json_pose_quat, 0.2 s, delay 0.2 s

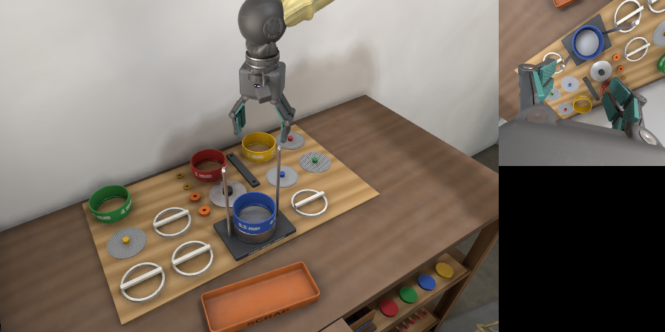R 718 -94 283, 1 1 -100, 98 19 1, 89. Base. Camera 424 496 748, 37 -66 -65, -88 -47 -3
{"arm": {"position": [0.718, -0.094, 0.283], "rotation": [0.000, 0.635, 0.772, 0.004], "gripper": 0.089}, "base": [0.000, 0.000, 0.000]}

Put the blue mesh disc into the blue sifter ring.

{"arm": {"position": [0.726, -0.180, 0.230], "rotation": [0.002, 0.653, 0.757, 0.002], "gripper": 0.060}}
